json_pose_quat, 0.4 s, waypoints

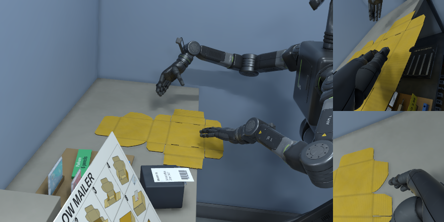R 580 -232 940, -12 84 -54, 88 -16 -44, 96, tips 15 -12 123, 21 104 125, 4 106 125, -13 107 122, -28 104 102. L 356 105 823, 20 -23 -95, -62 73 -30, 30, tips 56 -104 75, 26 -143 97, 4 -153 102, -18 -145 97, -39 -120 88. Base. Camera 514 1469 1502, 4 -93 -37, -99 -8 8
{"right": {"position": [0.580, -0.232, 0.940], "rotation": [0.437, -0.733, -0.480, -0.204], "gripper": 0.096, "thumb": [0.015, -0.012, 0.123], "index": [0.021, 0.104, 0.125], "middle": [0.004, 0.106, 0.125], "ring": [-0.013, 0.107, 0.122], "little": [-0.028, 0.104, 0.102]}, "left": {"position": [0.356, 0.105, 0.823], "rotation": [0.054, -0.343, 0.927, -0.142], "gripper": 0.030, "thumb": [0.056, -0.104, 0.075], "index": [0.026, -0.143, 0.097], "middle": [0.004, -0.153, 0.102], "ring": [-0.018, -0.145, 0.097], "little": [-0.039, -0.120, 0.088]}, "base": [0.000, 0.000, 0.000]}

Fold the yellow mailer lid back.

{"right": {"position": [0.634, -0.233, 0.936], "rotation": [0.603, -0.721, -0.243, -0.240], "index": [0.021, 0.106, 0.124]}, "left": {"position": [0.338, 0.040, 0.786], "rotation": [0.054, -0.343, 0.927, -0.144], "index": [0.027, -0.144, 0.097], "little": [-0.040, -0.123, 0.085]}}
